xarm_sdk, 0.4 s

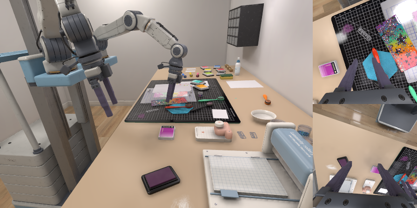R 594 -404 202, 18 8 -98, -20 98 4, 80. L 745 -50 85, -24 -5 -97, 20 98 -10, 44. Camera 840 -888 420, -18 90 -39, 98 16 -8
right.set_servo_cartesian([594.2, -404.3, 201.9, 177.6, 11.0, -168.7])
right.set_gripper_position(850)
left.set_servo_cartesian([745.4, -50.2, 84.8, -174.1, -12.7, 167.3])
left.set_gripper_position(473)

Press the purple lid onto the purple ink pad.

right.set_servo_cartesian([661.9, -463.9, 130.6, 177.8, 20.4, -159.4])
left.set_servo_cartesian([747.7, -98.6, 76.9, -169.9, -2.3, 148.4])
left.set_gripper_position(850)
